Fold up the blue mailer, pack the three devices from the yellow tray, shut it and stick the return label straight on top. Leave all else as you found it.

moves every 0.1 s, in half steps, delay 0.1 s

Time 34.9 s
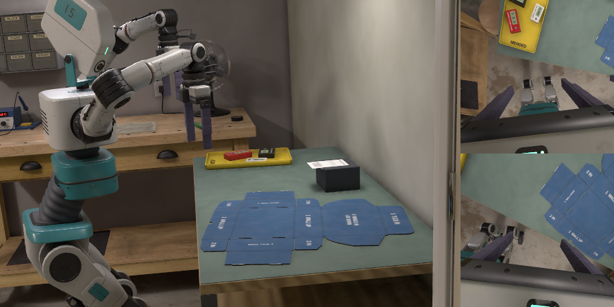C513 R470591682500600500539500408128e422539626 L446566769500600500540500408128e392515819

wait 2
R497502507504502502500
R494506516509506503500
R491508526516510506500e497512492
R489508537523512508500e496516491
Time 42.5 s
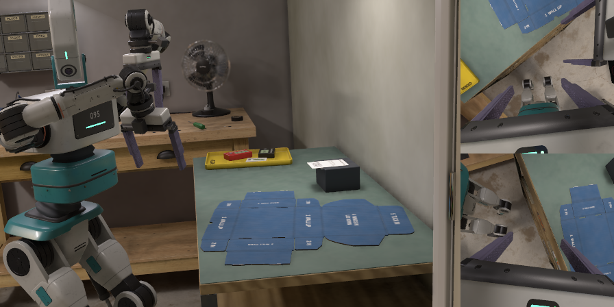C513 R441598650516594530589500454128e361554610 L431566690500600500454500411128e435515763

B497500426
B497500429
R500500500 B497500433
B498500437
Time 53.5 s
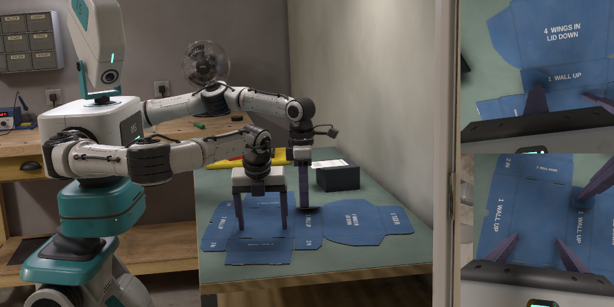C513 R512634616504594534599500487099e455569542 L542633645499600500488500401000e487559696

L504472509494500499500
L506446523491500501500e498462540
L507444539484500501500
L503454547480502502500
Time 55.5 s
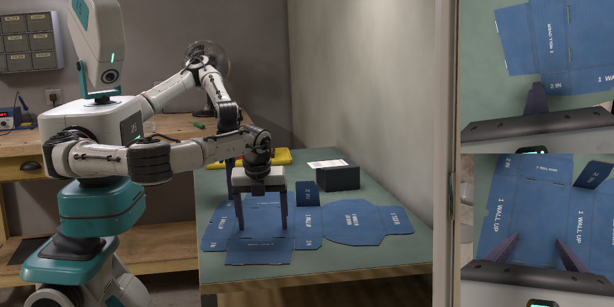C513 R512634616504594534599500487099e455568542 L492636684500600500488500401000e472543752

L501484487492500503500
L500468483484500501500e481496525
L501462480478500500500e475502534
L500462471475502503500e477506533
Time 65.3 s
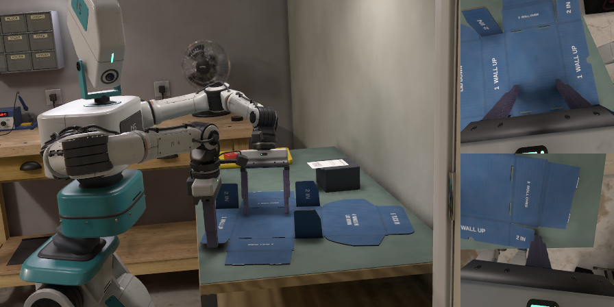C513 R480630583501600508488508401000e428559524 L515634642496594466401500512100e487564733

R509458566519500499500
R511474587e544472528
R513500596500500500500
R513524586484500501500
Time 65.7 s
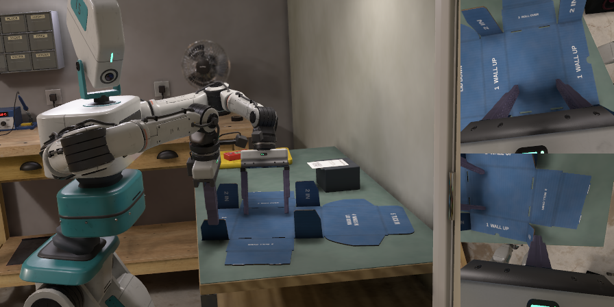C513 R481620595502598519488519403000e430555526 L515634642496594466401500512100e487564733

R510534571475500503500
R510552556477500502500
R507562541484500501500e559498564
R505544521
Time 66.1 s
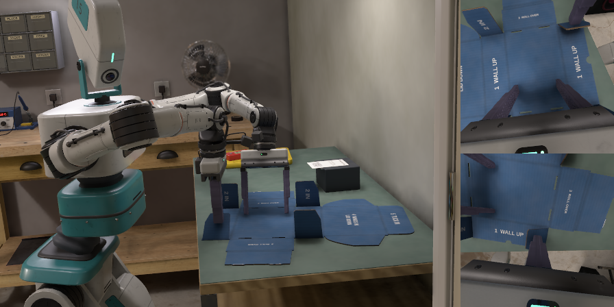C513 R484628611501600503488503401000e450550543 L515634642496594465401500512100e487564733

R503510505
R502474489504500499500
R500448476509500499500
R498446462518498497500
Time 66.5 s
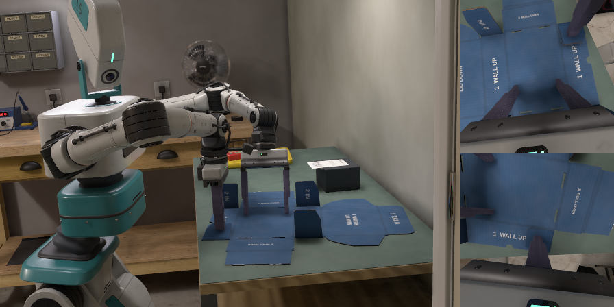C513 R484631613500600501487501401000e453549546 L515634642496594465401500512100e487564733

R498452455523500498500
R498448458514500500500
R500444468
R501464484501500502500e484486494
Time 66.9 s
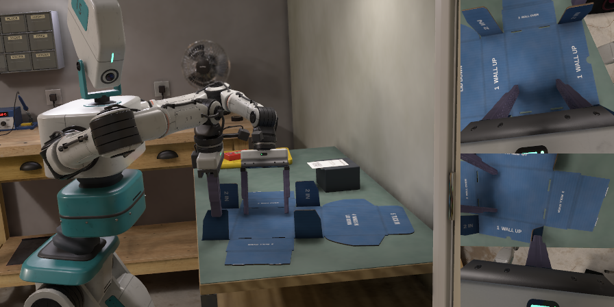C513 R482618604502599514488514402000e440550533 L515634642496594465401500512100e487564733

hold
hold
hold
hold
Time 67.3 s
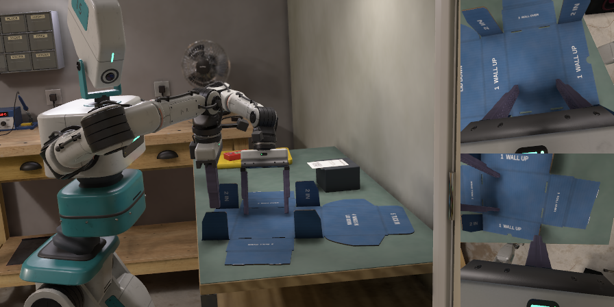C513 R482613603502599514488514402000e437549532 L515634642496594465401500512100e487564733

hold
R506502498
R508504497
hold
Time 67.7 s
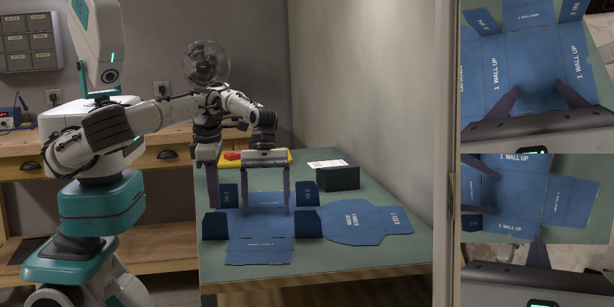C513 R482614602502599514488514402000e437549532 L515634642496594465401500512100e487564733

hold
hold
R503502501496466498520 L499496488498500501500e499490496
R504502499495430496540 L496468473494500502500
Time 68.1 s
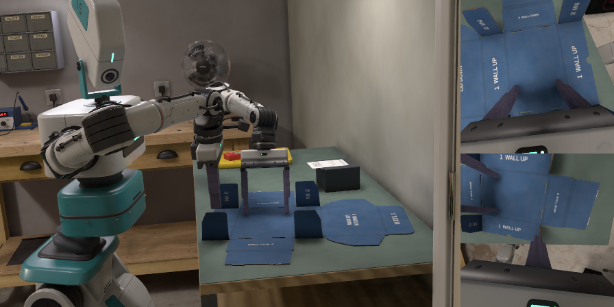C513 R483614602502599514491514401000e438549532 L515634642496594465401500512100e487564733

R504500499494418495500 L495462443486500500500
R500498500494418495540e516498513 L493478422478500500500
R502500499494418495540 L491492414477500502500
R502500499494420495540 L491498416478500503500
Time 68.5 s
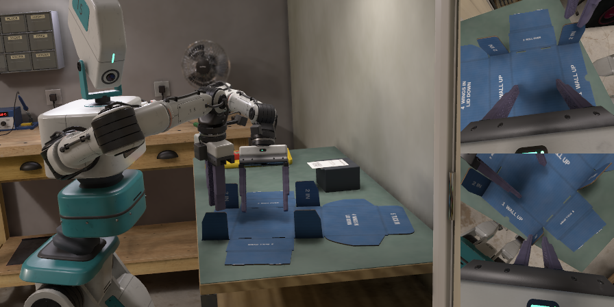C513 R483614602498600509551508414036e441550534 L513628628494589455401500512100e488563729

R502500499494420495536 L493516427481500501500e508528470
R503500501494418495535 L496530445484500501500e505530479
R503500501492418496500 L498524472490500500500
R502500499494424495500 L499510491
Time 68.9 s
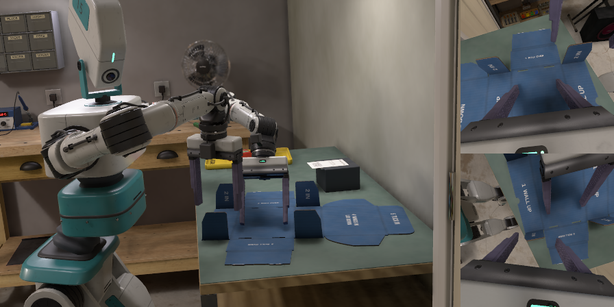C513 R484614602499600503592502461099e444551537 L512632614492582444401499512100e489569722

R500500500498454497500
hold
hold
hold
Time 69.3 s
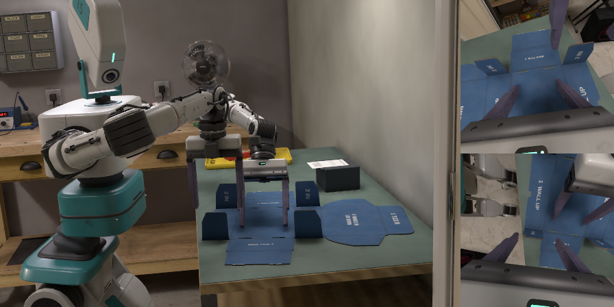C513 R484613602500600500599500488099e446552537 L512633614493582443401500512100e489570722

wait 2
R498500501 L498498501
R496498501
hold
R500500500
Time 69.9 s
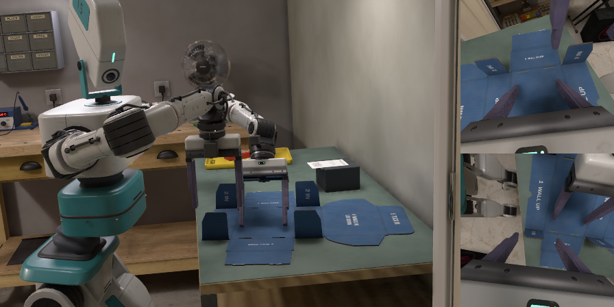C513 R484613602500600500599500487099e446552537 L511632614493582443401500512100e489570722

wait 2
R500526500 L497518499
R500552500e503516498 L497534499
R500562500e503518498 L500528500
R503558498
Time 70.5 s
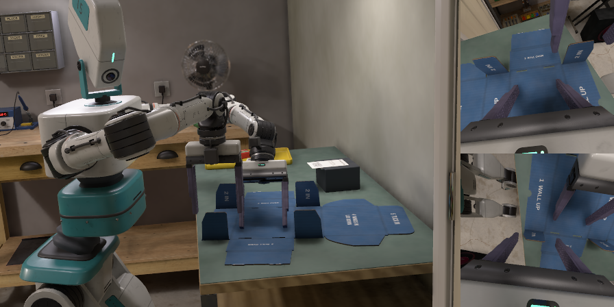C513 R484619602500600500599500487099e446553537 L511633614493581442401500512100e489572723

R514536495
R524510496
R529490497
R534476496
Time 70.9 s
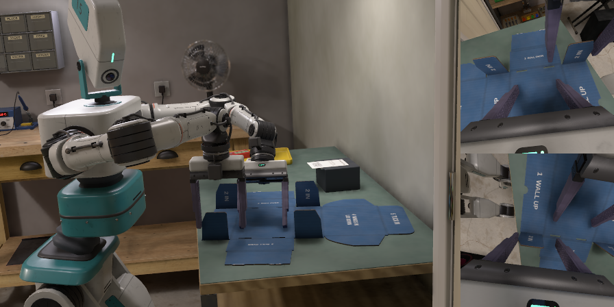C513 R486627602500600500599500487100e447557537 L511633614493581442401500512100e489572723

R541472496
R545474495499500496500
R549478493
R551484494
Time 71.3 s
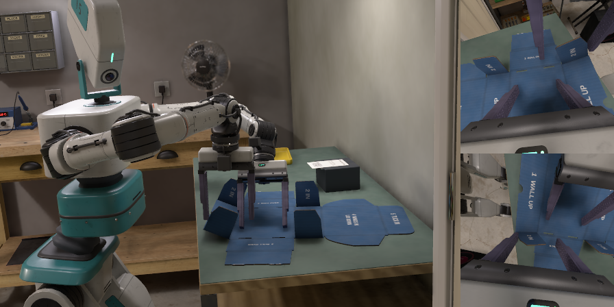C513 R491621601498600500599502488101e450555540 L511633614493581442401500512100e489572723

R553492492
R551498494
R550508492e514498517
R550516492e513500515
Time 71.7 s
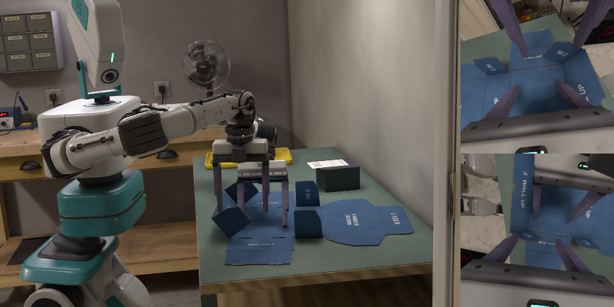C513 R500617600498600500599502488100e453554543 L511633614493581442401500512100e489572723

R549524493
R541530493
R525528495
hold
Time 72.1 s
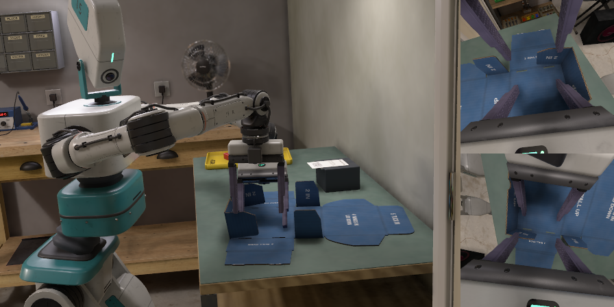C513 R509618599498600500599502488099e456555547 L511633614493581442401500512100e489572723

R503520498
L500522500504500499484
L499488506
L496450515503500501460
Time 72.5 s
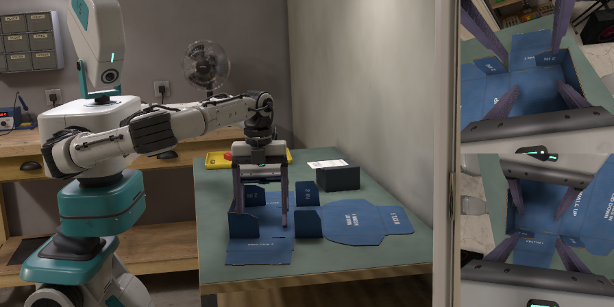C513 R511618599499600500599501488099e457555548 L511633614493581442401500512100e489572723

L491420533500500500460e491452533
L482422551499500498460
L468436552493500500466
L451452541487500502470
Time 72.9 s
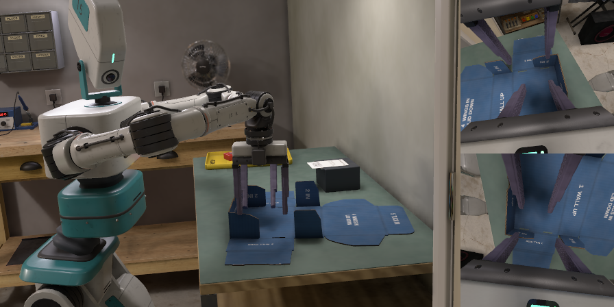C513 R511619599499600501599501488099e457555548 L509620621493582442401500512060e487564730

L431478523478500503500
L424498509472500505500e471528571
L451504503481502504500
L483502500
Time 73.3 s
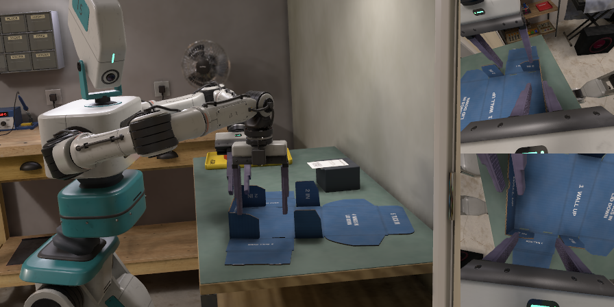C513 R511618599499600501599501488099e457555548 L495613628492571430401501511030e482566747

hold
hold
hold
hold
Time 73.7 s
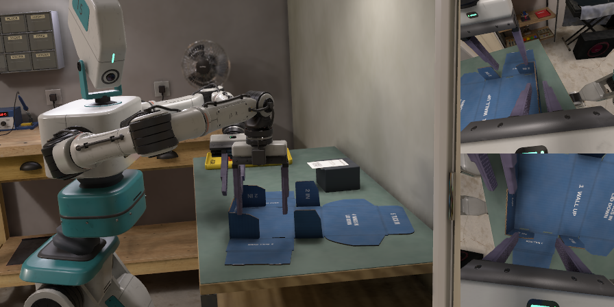C513 R511618599499600501599501488099e457555548 L493614628491569428401500512030e481567749

L503502498
L503504498
hold
hold
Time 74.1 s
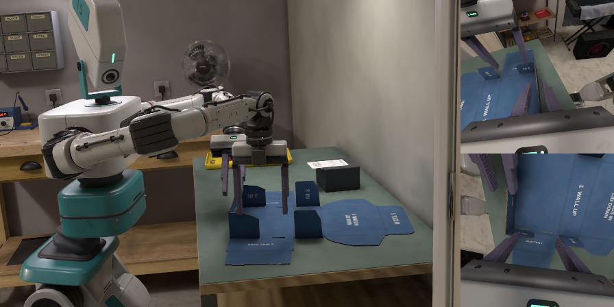C513 R511618599499600501599501488099e457555548 L493614628491569428401500512030e481567749

hold
L499518481
L498534465500500500495
L498540458
L499538460500500500490
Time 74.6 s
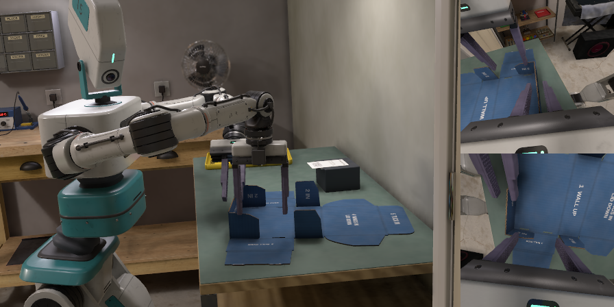C513 R511618599499600501599501488099e457555548 L493618624491569429401500512030e483569745

L497540461
L497536463
L498522477
L500508493
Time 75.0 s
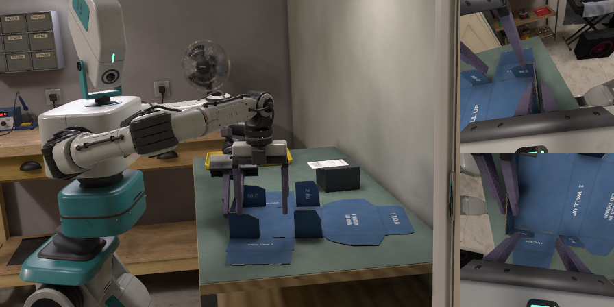C513 R511619599499600501599501488099e457555548 L492626615491569429401500513020e486572737

hold
L502500499500498500480
L502500499
hold
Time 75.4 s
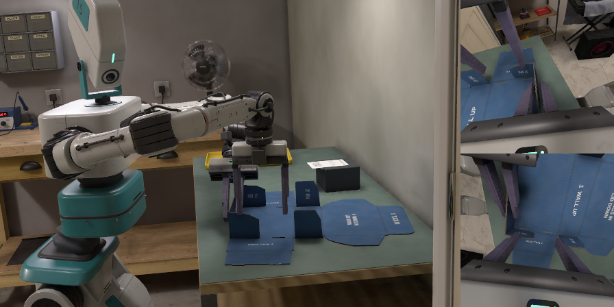C513 R511619599499600501599501488099e457555548 L492627614491569428401500512020e486572736

hold
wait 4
L503500501
hold
hold
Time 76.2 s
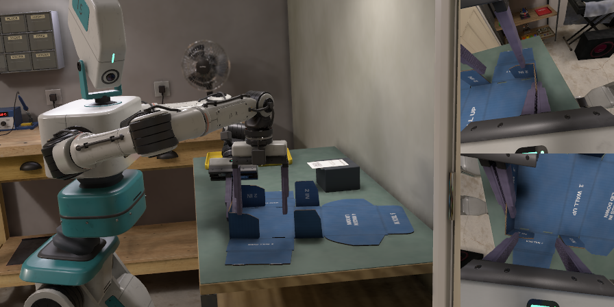C513 R511618599499600501599501488099e457555548 L491627614491569429401500512003e486572736

R499490498
R503466498
R532466497 L501500502
R560486495e522490536 L498500501
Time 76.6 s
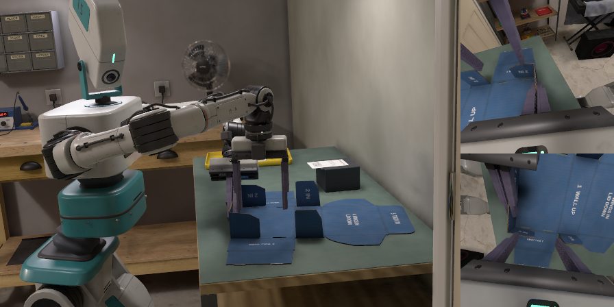C513 R512614598500600500599500488099e456554548 L492627614492569428401500512003e486572736

R573500493
R575500492
R575500492
R570504493
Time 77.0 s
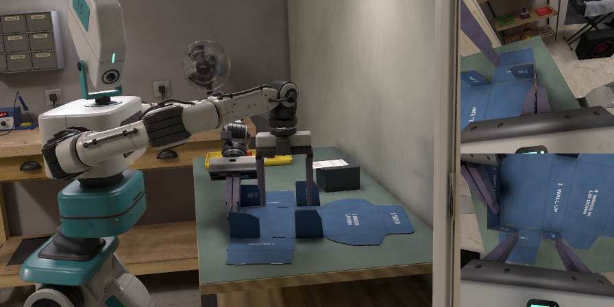C513 R528613596500600500599500488099e462554557 L492627614492569428401501512003e486572737

R544528496
R514550500
R502560499
R499556498e499518488
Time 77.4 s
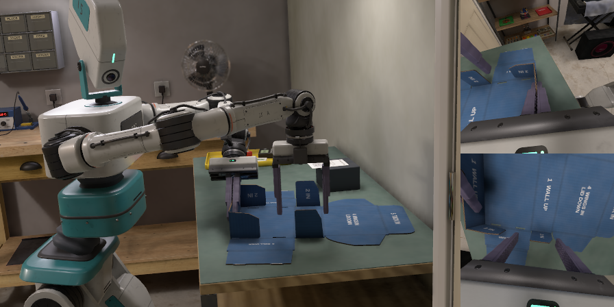C513 R535621596500600500599500488099e467558565 L492627614492569428401501512003e486572737

R488534501
R478510503
R469492504
R462482505
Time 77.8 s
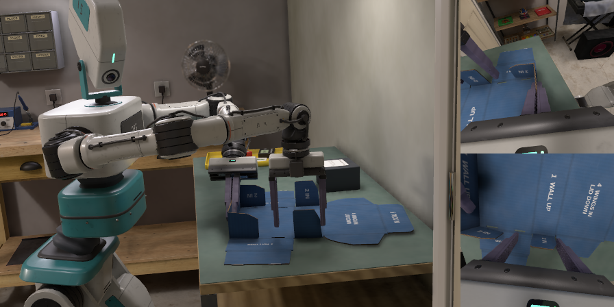C513 R532626596501600500599499488100e466560561 L491627614491569429401500513003e486572737

R457476505
R455474505
R452480504
R450484505
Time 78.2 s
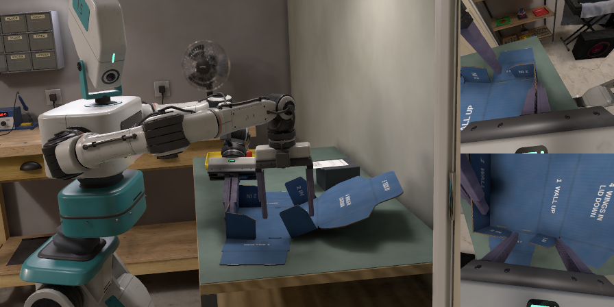C513 R525620597504600500599496487101e462557555 L490627614489569429401498514003e486573736

R449492506
R447498505e486488483
R446506503e484492480
R446512503
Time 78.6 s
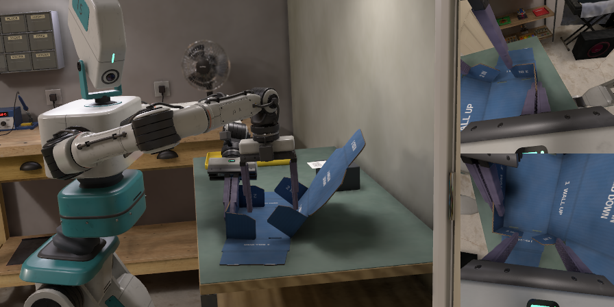C513 R516616598504600500599496488100e458554550 L490627614489569429401499514003e486573736

R449520504
R456524504
R472522502
hold
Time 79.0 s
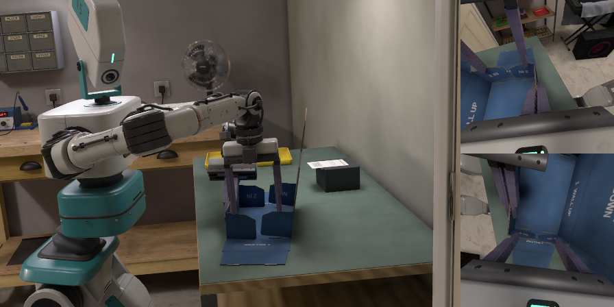C513 R507618599504600500599496487098e454554545 L490627614489569429401499514003e486573736

R490516500
hold
hold
R490518500
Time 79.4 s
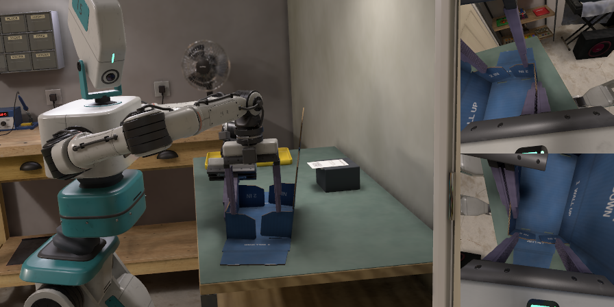C513 R507618599503600500599497488098e454554545 L490627614490569429401499514003e486573736

R486526500
R481534501 L514500500500496500519
R481534501 Le500492500
R481534501
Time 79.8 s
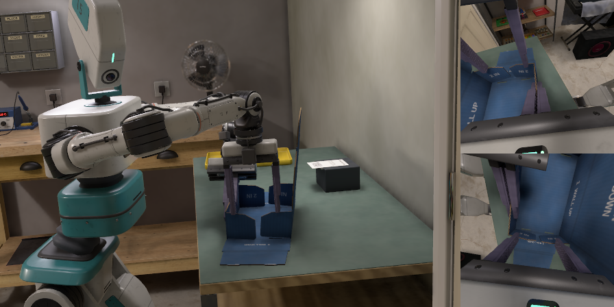C513 R507618599503600500599497487097e454554544 L490627614489569429401499514003e486573736

hold
hold
L506498498500498500500
L507494503
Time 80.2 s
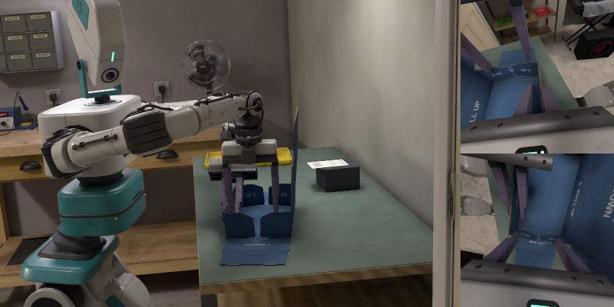C513 R505618600500600501599500488098e454554544 L491627614491569429401500513022e486572736

L506476523
L506454547500500500500
R494536499 L505442557500502500500
R496536498497500499497 L505446560501500502495
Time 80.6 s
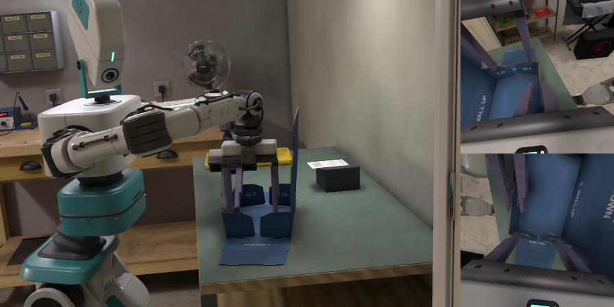C513 R505618600500600501599500487099e454554544 L491620621491569429401500513022e485570741

L515460567512484511500e474460543
L525476578526466521489
L529482580533458526500
L528486583534456528486
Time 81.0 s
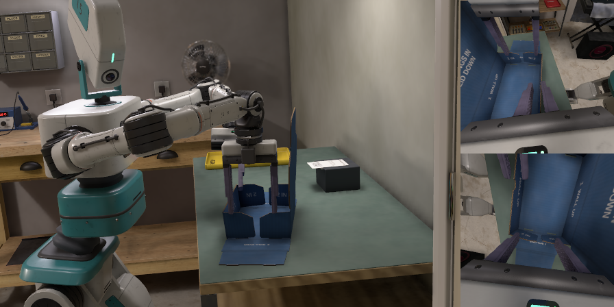C513 R505618600499600500599501488095e454554545 L495612637495577437401490495018e479562751

L531486583533456526500
L531486583533456526495e483454504
L532488585533454523500
R498534497499500498503 L533494587532454522500
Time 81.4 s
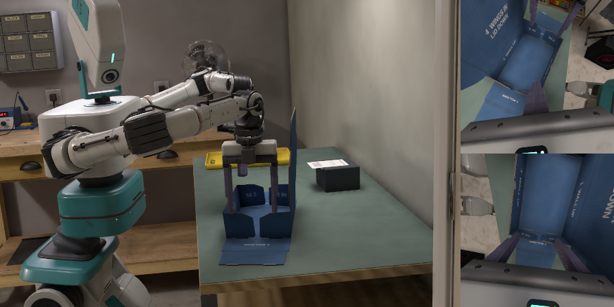C513 R505618600499600500599501488095e454554545 L501609656497590456412477458000e475553754

R498534497499500498503 L538510590531450517500
R498534497499500498503 L543522594530448511500
R498534497499500498503 L545528597527448508500e486488512
R498534497499500498503 L544530599526448506500e487488509
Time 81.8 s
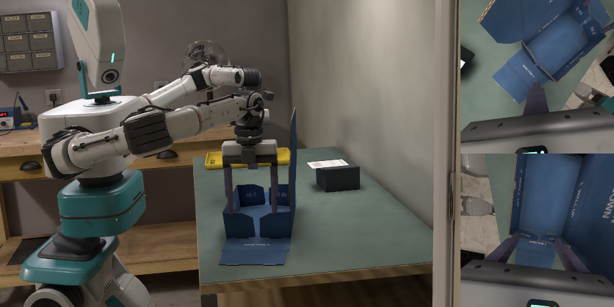C513 R505618600499600500599501488097e454554545 L510611677500597477438482423000e472548756

L545532597526448506500e493494505
L544538591526452506500e502500499
L532562568521464505500e508512497
L521580541512478504500e510522498
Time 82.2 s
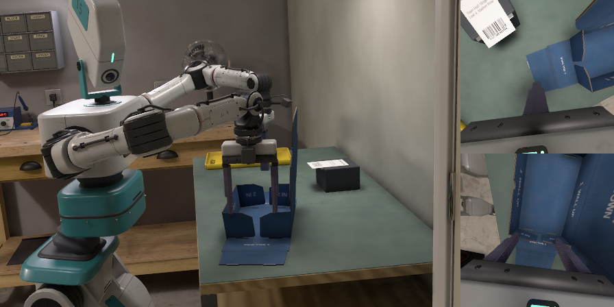C513 R505618600499600500599501488097e454554545 L519619697500600496472496404000e471547757

L511556519506490501500e507518500
hold
L501502497502500499500
hold
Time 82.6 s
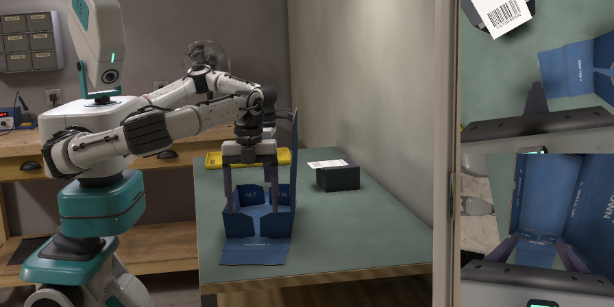C513 R505618600500600500599500488097e454554545 L521628701500600500479500402000e472550757

L503502498
R498534497499500498493 L504504499
L509522499500502500500
R501532497 L512540496
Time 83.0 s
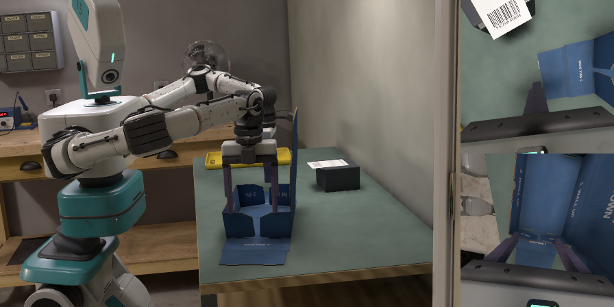C513 R505618600500600500599500488097e454554545 L521629701500600500479500402000e472550757

L509540496
L505528497
L500514490
L499506481499502498500
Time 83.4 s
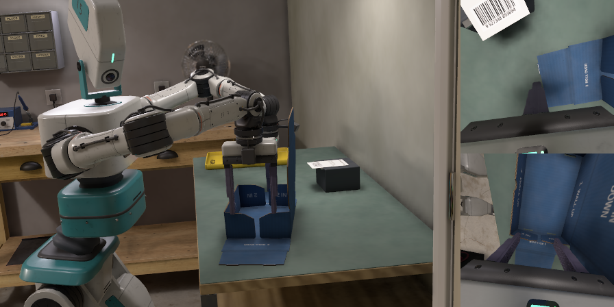C513 R505618600500600500599500488090e454554545 L523636701500600500478500402000e474554756

L499500481497502485500
L499498488492500471500
L500496490489500464500e458494548
L499496488489500466500
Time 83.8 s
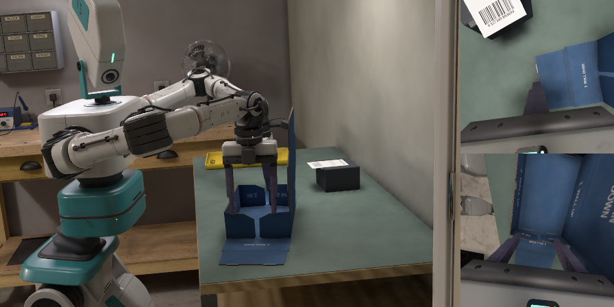C513 R505618600500600500599500488090e454554545 L523635699516599498479501402000e471553759

L498494487481496476500
L497492485471492486500
L499492484468490496500
L499492484469488504500
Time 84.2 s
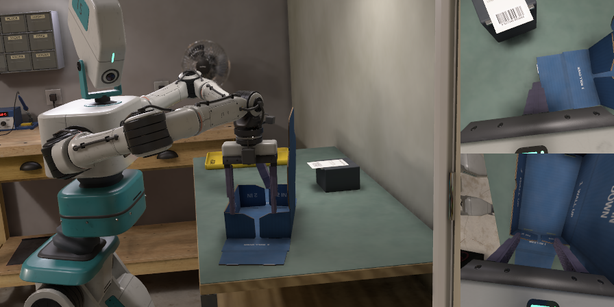C513 R505618600500600500599500488090e454554545 L523634699532593485484490402000e462555770

L499490484466494507500
L499490484463500506500
L497488482460502506500
L498484480460502506500
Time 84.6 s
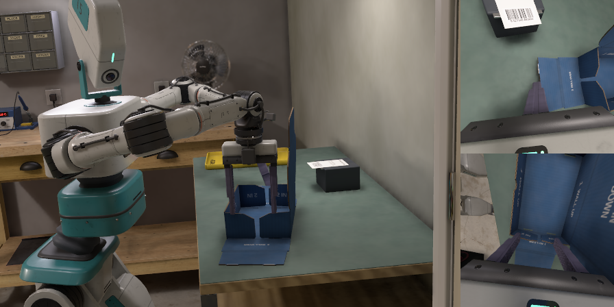C513 R505618600500600500599500488090e454554545 L522632698529589464489465407000e455561777

L497476475463504503500
L497468471470504502500
L496464466
L497460463497502499500e510482493
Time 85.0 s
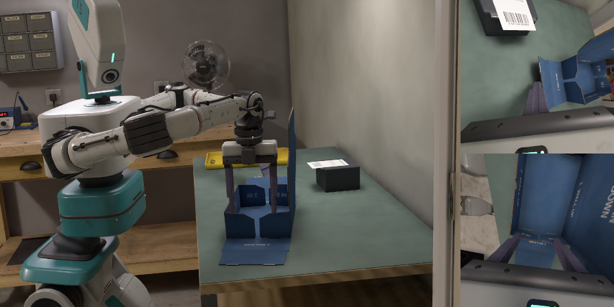C513 R505618600500600500599500488090e454554545 L522626694526578443488444418000e448566781

L496456456506502498500e523470484
L495454450512500499514e532462476
L494454449512500499500e534462472
L492456450510502500533e533458467
